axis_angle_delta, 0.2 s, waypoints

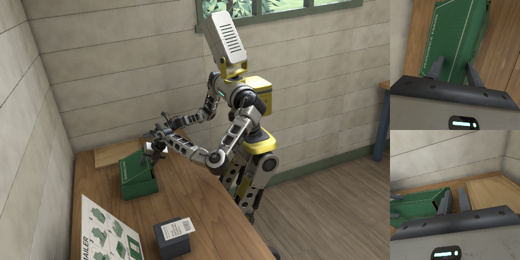R 509 -169 155, 99 10 -12, 10 -99 0, 18. L 535 51 121, 48 -36 -80, -87 -9 -48, 52. Base. Camera 556 1305 892, -19 -87 -45, -96 27 -10

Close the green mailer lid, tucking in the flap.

right position: 0.0 0.0 0.0
left position: -0.4 0.0 0.1; rotation: -0.10 0.99 0.01 6.0; gripper: 5.6
base: 0.0 0.0 0.0
